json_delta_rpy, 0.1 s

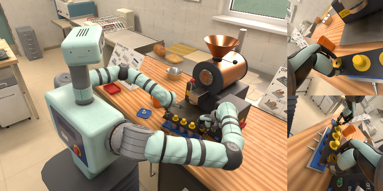R 505 -251 125, 0 0 -100, 15 99 0, 15, tips 15 21 104, 13 59 106, 6 37 54. L 476 -32 126, 0 0 -100, -74 -67 0, 15, tips 13 -21 104, 14 -59 106, 5 -37 53. Base. Camera -247 -559 870, 58 58 -57, 70 -71 -1

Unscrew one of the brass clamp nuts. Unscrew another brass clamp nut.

{"right": {"rotation": {"roll": 0.1, "pitch": -0.1, "yaw": -3.4}, "grip": 0.21, "thumb": {"thumb_x": 0.4, "thumb_y": -1.9, "thumb_z": 0.1}}, "left": {"rotation": {"roll": -0.1, "pitch": 0.0, "yaw": -3.4}, "grip": 0.20, "thumb": {"thumb_x": -0.2, "thumb_y": 1.1, "thumb_z": 0.1}, "index": {"index_x": -0.2, "index_y": -2.0, "index_z": 0.1}}}
